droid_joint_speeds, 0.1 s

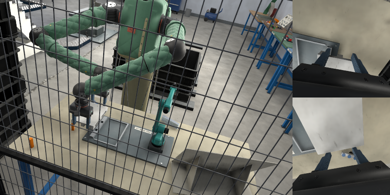R joints 73 36 -93 114 72 -84 79, 642 -53 115, -1 -1 -100, 2 -100 1, 66. L joints 96 12 -122 79 101 -60 64, 861 -47 117, 2 0 -100, 2 -100 0, 66. Torso joints 742. Base. Camera 1680 408 929, -83 -14 -54, -27 95 17

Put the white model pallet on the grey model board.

[-0.02, -0.39, 0.01, -0.14, -0.02, -0.06, 0.30, 0.40, 0.07, 0.35, -0.07, 0.27, -0.05, 0.06, -0.13, 0.40, 0.003, 0.000, 0.000, 0.00]
